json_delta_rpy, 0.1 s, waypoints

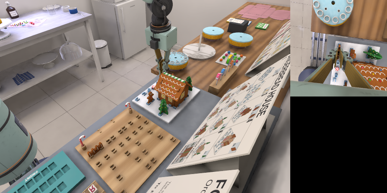R 788 -409 962, 9 0 -100, 1 -100 0, 7. Base. Camera 178 -880 1494, 52 53 -67, 67 -74 -6

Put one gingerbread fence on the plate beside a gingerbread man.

{"arm": {"position": {"x": -1.0, "y": -0.3, "z": -6.0}, "rotation": {"roll": -0.1, "pitch": 0.6, "yaw": 0.1}}, "base": {"forward": 0.2, "left": 0.0, "turn_left": 0.0}}
